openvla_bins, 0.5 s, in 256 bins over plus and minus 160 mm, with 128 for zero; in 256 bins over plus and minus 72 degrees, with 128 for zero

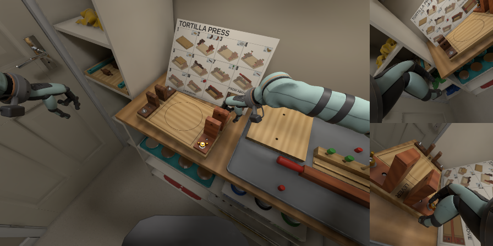R 165 -26 559, 0 61 80, -71 -56 43, 25, tips 13 12 104, 13 62 105, 5 37 62. L -331 -36 430, 0 61 80, -37 74 -56, 12, tips 12 -22 104, 13 -57 106, 6 -36 62. Base. Camera 498, 0 -61 -80

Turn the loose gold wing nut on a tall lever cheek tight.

152 116 138 128 120 118 89 128 128 128 128 132 128 128 128 128 127 128 128 128 128 128 39 128 128 128 128 128 128 128 128 128 128 128 128
